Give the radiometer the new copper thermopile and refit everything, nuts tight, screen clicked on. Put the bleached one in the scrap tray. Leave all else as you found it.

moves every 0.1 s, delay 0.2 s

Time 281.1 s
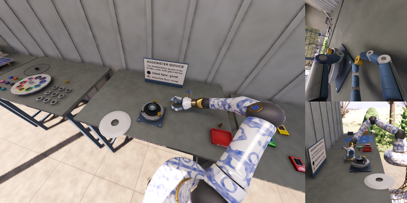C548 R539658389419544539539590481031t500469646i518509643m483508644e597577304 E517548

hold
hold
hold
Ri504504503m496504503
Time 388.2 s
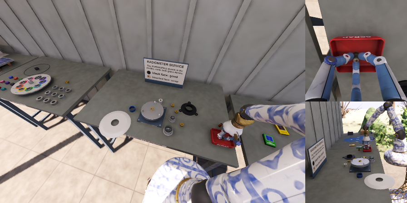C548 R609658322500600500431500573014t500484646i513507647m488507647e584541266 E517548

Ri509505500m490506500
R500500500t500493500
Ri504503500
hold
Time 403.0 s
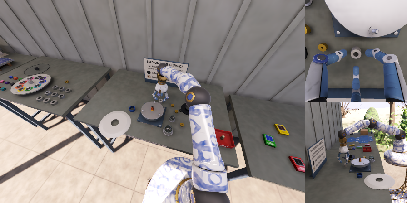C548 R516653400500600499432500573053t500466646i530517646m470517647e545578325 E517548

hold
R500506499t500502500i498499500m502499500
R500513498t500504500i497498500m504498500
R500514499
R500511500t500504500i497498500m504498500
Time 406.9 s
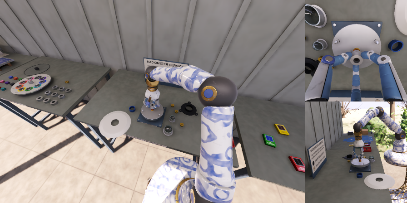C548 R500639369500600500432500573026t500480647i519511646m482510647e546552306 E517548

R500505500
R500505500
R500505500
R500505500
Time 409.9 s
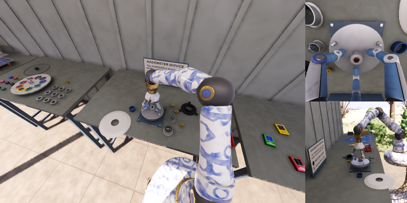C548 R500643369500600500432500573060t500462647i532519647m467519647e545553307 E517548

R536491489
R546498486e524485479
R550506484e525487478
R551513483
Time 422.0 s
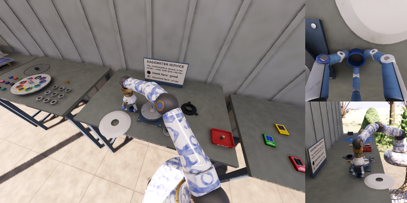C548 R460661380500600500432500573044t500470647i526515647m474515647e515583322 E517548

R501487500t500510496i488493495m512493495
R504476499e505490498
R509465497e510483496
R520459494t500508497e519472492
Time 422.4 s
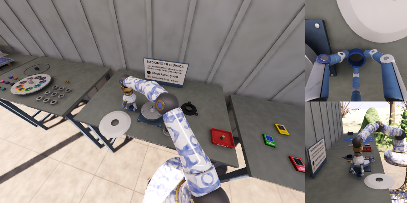C548 R461657380500600500432500573042t500471646i525514647m475514647e515581321 E517548

R531459491e528465489
R541465489
R546472487
R551480485
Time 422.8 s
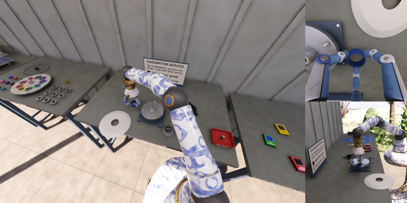C548 R469641378500600501432499573042t500472646i525514646m475514647e523570318 E517548

R551487485
R545497487
R537505490
R521509495
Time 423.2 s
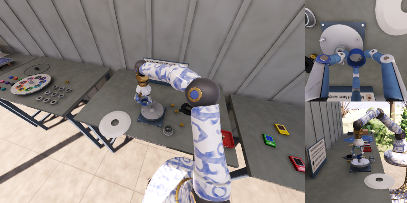C548 R489632372500600501432499573042t500471646i525514646m475514647e539554309 E517548

R508509498
R500507500
R500504500
hold
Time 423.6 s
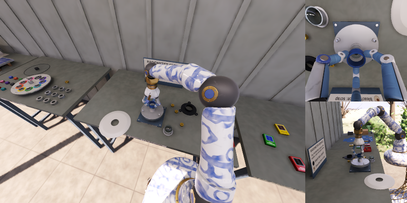C548 R499635369500600500432500573042t500471646i525514646m475514647e545551305 E517548

hold
hold
R500501500
hold
R500503499
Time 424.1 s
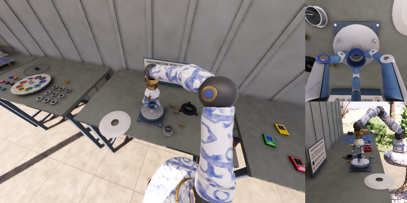C548 R499636369500600500432500573042t500471646i525514646m475514647e545551305 E517548

R500504499
R500505500
R500505500
R500505500
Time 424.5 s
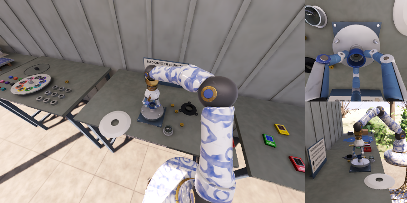C548 R499638369500600500432500573042t500471646i525514646m475514647e545551305 E517548

R500504500
R500505500
R500505500
R500505500
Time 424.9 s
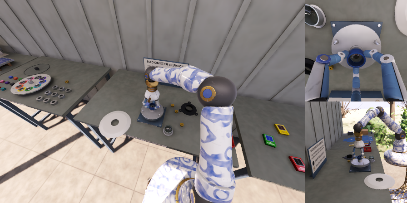C548 R499640369500600500432500573042t500471646i525514646m475514647e545552306 E517548

R500505500
R500505500
R500505500
R500505499
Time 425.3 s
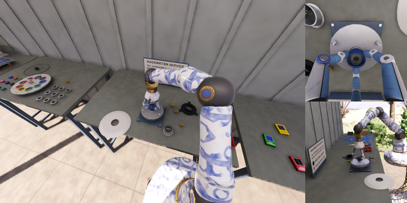C548 R499642369500600500432500573042t500471646i525514646m475514647e545553307 E517548

R500505499
R500505500e503503503
R500505500
R500503500
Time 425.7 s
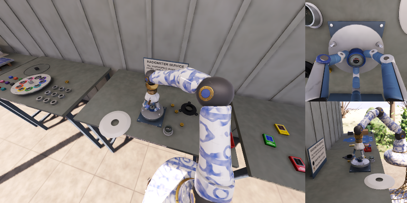C548 R499644369500600500432500573042t500471646i525514646m475514647e545553307 E517548

Ri488495496
hold
hold
Rt500504499i494497498m506497498
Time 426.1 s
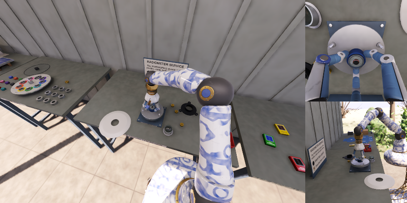C548 R499645369500600500432500573042t500471646i525514646m475514646e545554308 E517548

Rt500499500i500499500m501500500
Ri501500500m499500500
Rt500498500i501501500m499501500
Rt500498500i502501500m498501500
Rt500497500i502501500m498502500
Rt500492500i507504500m492505500
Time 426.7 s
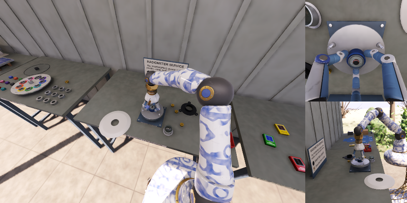C548 R499646369500600500432500573046t500469646i527515647m473515647e545554308 E517548

Rt500487500i511507500m488507500
Rt500488500i511507500
Rm493504500
hold
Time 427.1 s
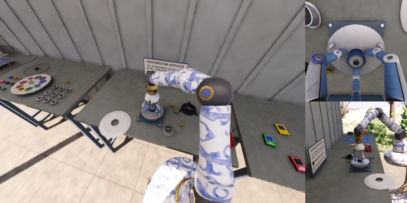C548 R499646369500600500432500573064t500459646i534520647m465520647e545554308 E517548

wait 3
R501499500
R501496500
R500492500
R500487500
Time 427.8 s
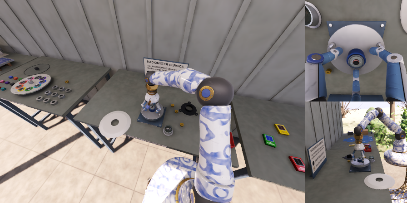C548 R499646369500600500432500573075t500454646i540523647m461523647e545554308 E517548

R500482500
R500478500
R505478492
R516482480
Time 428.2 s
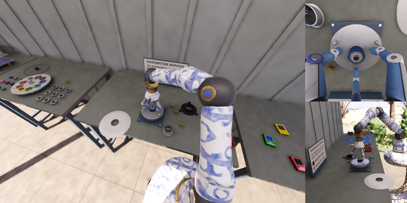C548 R499640369500600500432500573075t500454646i540523647m461523647e545552307 E517548

R527489466
R534497456
R537506451499501500500
R537513450
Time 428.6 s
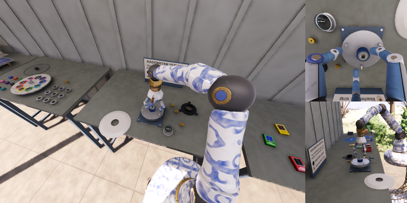C548 R506633361500600501432499573075t500454646i540523647m460523647e549544297 E517548

R533520456
R526524466
R517524479
R509520489
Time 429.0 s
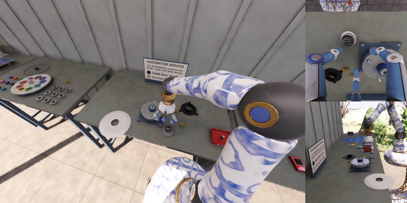C548 R521638341500600501432499573075t500454646i540523647m460523647e551535277 E517548

R503513496
hold
hold
hold
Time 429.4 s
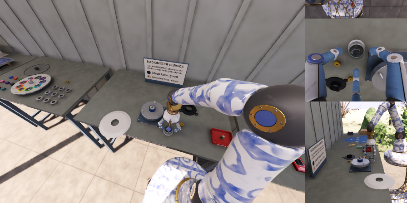C548 R525646335500600500432500573075t500454646i540523647m460523647e552534276 E517548

R500513500t500505500i496497500m504497500
R499525500
R499526500t500505500i496497500m505498500
R500520500t500505500i496498500m505498500
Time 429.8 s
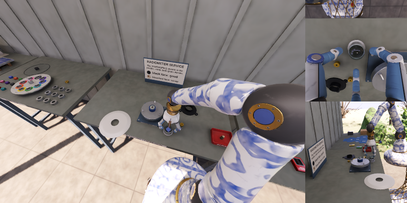C548 R525649335500600500432500574074t500455646i539523647m461522647e552535278 E517548

R500513499t500505500i495498500m505498500
R500508500t500505500i495498500m505497500
R500504500t500505500i495498500m505497500
Rt500505500i496497500m505497500
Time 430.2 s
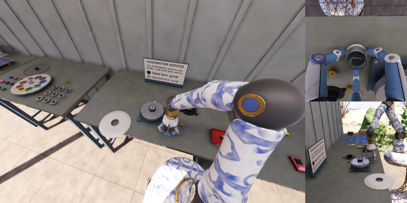C548 R525658335500600500432500574062t500462646i534520647m467520647e554538285 E517548

Rt500505500i496497500m505497500
R500499500t500505500i496497500m502499500
R500498500t500501499i498499499m503498499
R500495500t500504499i494496498m507496498
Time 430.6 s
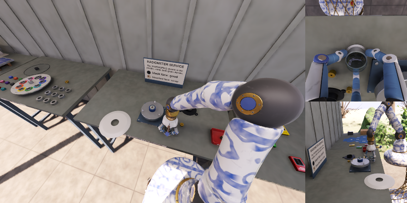C548 R525659335500600500432500573051t500467647i530517647m471517647e554538285 E517548

R500492500t500508497i490494496m511493495
R500487501t500509497i488493496m512492495e503497492
R497475504t500509497i488494496
R494463508m511493496
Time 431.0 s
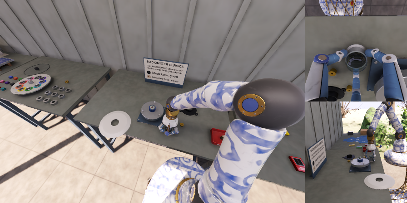C548 R525657335500600500432500574050t500467647i529516646m472516647e553538284 E517548

R486458517
R479460528
R473465537
R469473541
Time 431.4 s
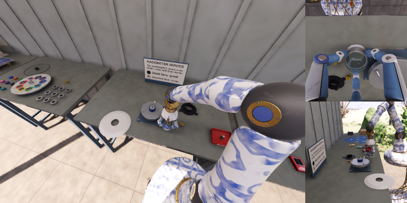C548 R522643339500600500432500574049t500468646i529516646m472516646e552535278 E517548

R466481544
R466489545
R470499539
R476507532
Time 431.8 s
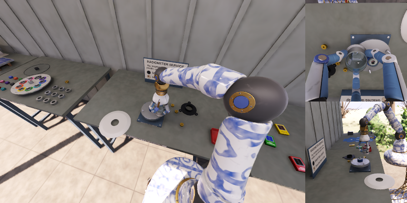C548 R509630356500600500432500573049t500468646i528516646m472516646e551541291 E517548

R486512518
R495513506
R500510500
R500506500
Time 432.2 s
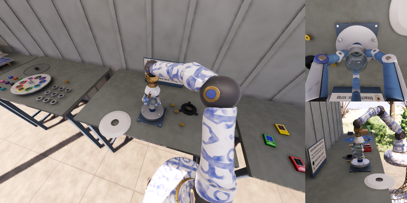C548 R499632369500600499432501574049t500468646i528516646m472516646e545551304 E517548

R500503500
hold
hold
hold
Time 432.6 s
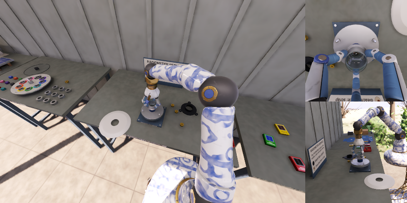C548 R499635369500600500432500574049t500468646i528516646m472516646e545551305 E517548

R501500500
R501501500
R501502500
R501504500
R500505500
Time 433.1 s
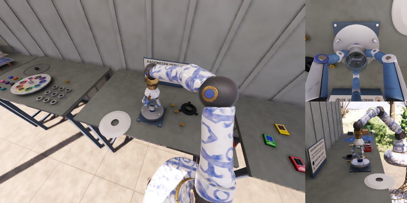C548 R499636369500600500432500574049t500468646i528516646m472516646e545551305 E517548

R500505500
R500505500
R501506500
R500506500
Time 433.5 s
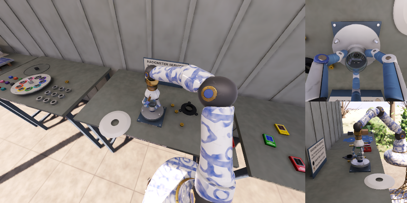C548 R499638369500600500432500574049t500468646i528516646m472516646e545552306 E517548

R500505500
R500505499
R500505499
R500505500
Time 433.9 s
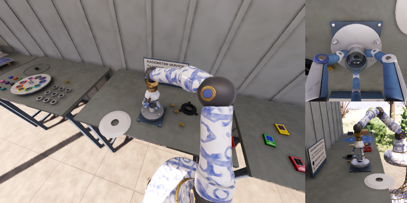C548 R499641369500600500432500574049t500468646i528516646m472516646e545553307 E517548

R500505500
R500506500
R500505500
R500504500
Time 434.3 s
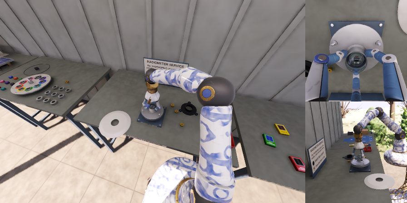C548 R500643369500600500432500574049t500468646i528516646m472516646e545553307 E517548

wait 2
R500500500
hold
R500500500
hold
Rt500507498i490495497m509494497
Rt500503499i496498499m504498499
R500501499t500499500i501500500m499500500
Rt500499500i501501500m499501500
Rt500498500i502501500m499501500
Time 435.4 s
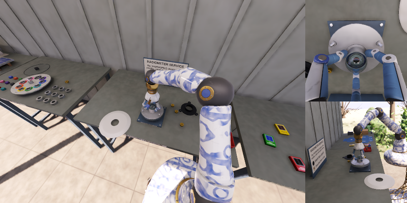C548 R499644369500600500432500574049t500468646i528516646m472516646e545554308 E517548

Rt500498500i502501500m498501500
Rt500495500i504502500m496502500
Rt500490500i508505500m491505500
Rt500486500i512507500m488507500
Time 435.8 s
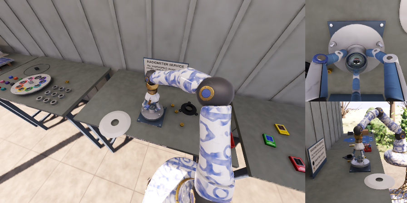C548 R499645369500600500432500574054t500465646i531518646m470517647e545554308 E517548

hold
hold
Rm497502500
hold
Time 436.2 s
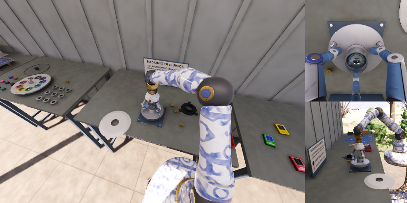C548 R499645369500600500432500574078t500453646i541523646m460523647e545554308 E517548

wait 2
R500497500
R500494500
R500489500
R500484500
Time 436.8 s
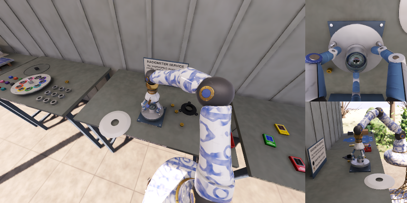C548 R499644369500600500432500574083t500451646i543525646m457525647e545553308 E517548

R500477500
R502472500
R513476502
R527482505
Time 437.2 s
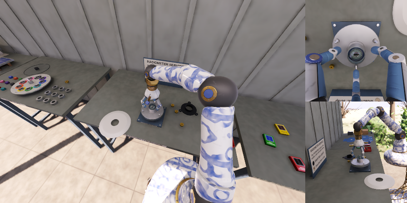C548 R499637369500600500432500574083t500451646i543525646m457525647e545551306 E517548

R542490507
R551496508
R556501509
R556504510
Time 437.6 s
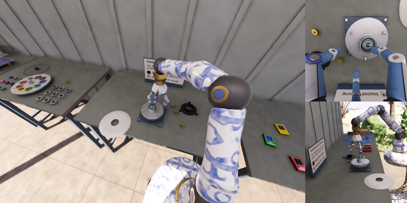C548 R513629371500600500432500574083t500451646i543525646m457525647e550548302 E517548

R556508510
R557511510
R555513509e525509502
R553516509
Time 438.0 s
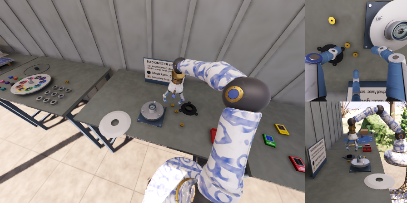C548 R538631375500600500432500573083t500451646i543525646m457525647e559548300 E517548

R551522508
R548528508
R539531506
R526531504500499500500
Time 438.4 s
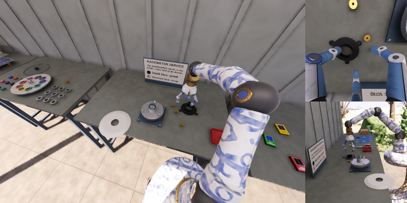C548 R560640379500600500432500573083t500451646i543525646m457525647e570553301 E517548

R514525502
R506517501
R501509500
R500503500
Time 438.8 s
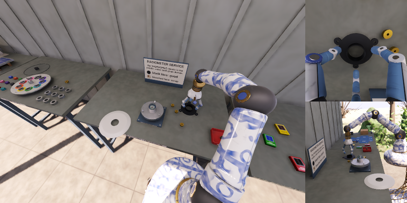C548 R571652381499600499432500573083t500451646i543525646m457525647e576559305 E517548

hold
hold
R499507501500501500500t500502500i498499500m501499500
R499514502500502500500t500505500i496498500m504497500
R500515501
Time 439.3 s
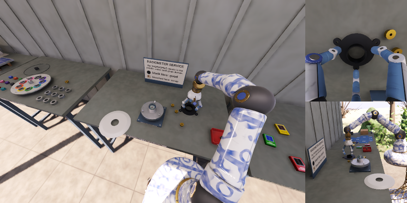C548 R571653381500600500432500573083t500451646i543525646m457525647e576560306 E517548

R500511500t500505500i496497500m504498500
R500507500t500505500i496497500m505498500
R500505500i496498500m505498500
Rt500504500i496498500m504498500
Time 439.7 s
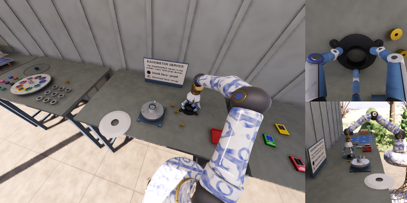C548 R571659381500600500433500574075t500455646i540523646m460522647e577563308 E517548

Rt500504500i496498500m504497500
Rt500504500i496498500m504497500
Rt500504500i496498500m504497500
Rt500504500i496498500m505497500
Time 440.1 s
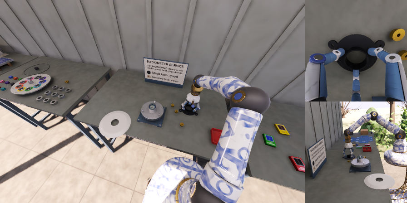C548 R571660381500600500433500574065t500460646i535520646m465520647e577563308 E517548

Rt500504500i496498500m501500500
R499498500t500501500i498499500m503498499
R499496500t500505499i492496498m509495498
R500492500t500510497i487492496m515492495
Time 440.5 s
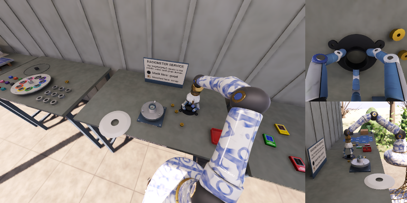C548 R571660381500600500433500574058t500464647i532519647m467519647e577563308 E517548

R500486500t500511497i486491495m515491495
R495474499m514492495
R487462498
R473457496i486493496
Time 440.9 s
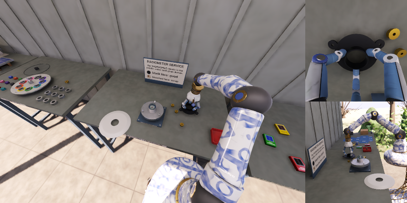C548 R570656381500600500433500574056t500464646i532518646m469518646e576562307 E517548

R461459493
R452464491e480482490
R447471491500499500500e480486493
R444478490e478489496
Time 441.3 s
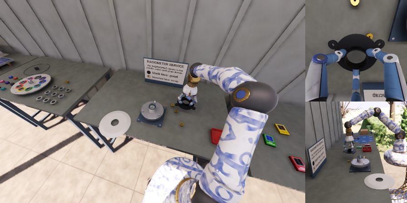C548 R560640379500600500433500574056t500464646i532518646m469517646e570554302 E517548

R442483490e477492498
R441486489500500500500e476495500
R441489490
R440493489
